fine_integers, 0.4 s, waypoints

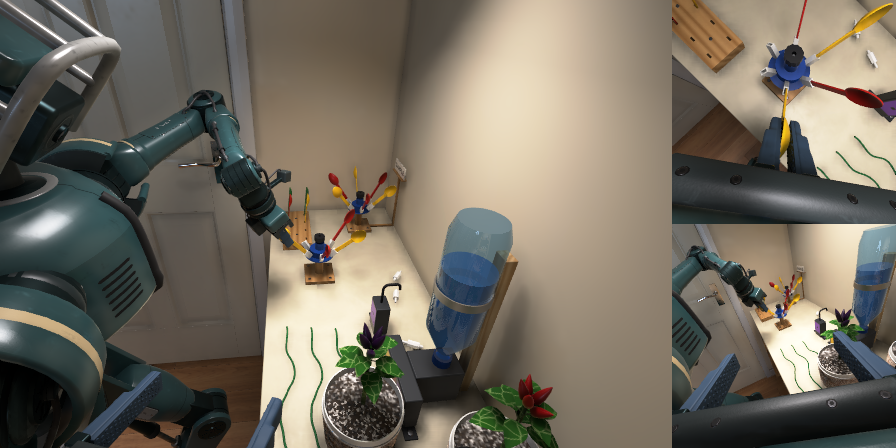R 239 -285 318, 51 83 -24, 85 -52 2, 110. L 403 177 165, 42 20 -89, 36 -93 -4, 9. Base. Camera 277 -488 619, 30 80 -52, 94 -33 4
23863,-28468,31836,-18221,-10423,-14356,11000,40302,17688,16474,-28920,-5213,-6976,899,0,0,0

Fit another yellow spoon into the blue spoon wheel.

23851,-28456,31841,-18217,-10426,-14355,11000,41821,18302,14445,-28924,-5228,-6992,635,2,15,0
